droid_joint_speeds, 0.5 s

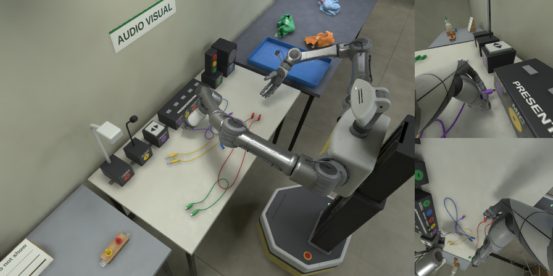R joints 53 93 -68 106 -37 46 -74, 561 -272 157, 30 95 -8, -3 -8 -100, 104, tips 9 -10 133, 25 112 135, 6 113 135, -11 113 131. L joints 91 22 -93 46 -119 88 -33, 822 132 37, 47 2 -88, 3 -100 0, 0, tips 18 -39 122, 20 -59 123, 7 -49 67, -11 -47 60. Torso joints 558. Base. Camera 169 883 1206, 34 -51 -79, -83 -56 0

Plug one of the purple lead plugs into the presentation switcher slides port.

[0.00, 0.00, 0.00, 0.00, 0.00, 0.00, 0.00, 0.00, 0.000, 0.000, 0.000, 0.000, 0.000, 0.000, 0.000, 0.000, 0.000, 0.000, 0.000, 0.000, 0.00, -0.02, 0.00, -0.05, -0.02, -0.04, -0.03, 0.99, -0.002, 0.017, 0.010, -0.003, -0.016, 0.012, 0.000, 0.000, 0.001, 0.000, 0.000, 0.001, 0.000, 0.000, 0.000, 0.000]
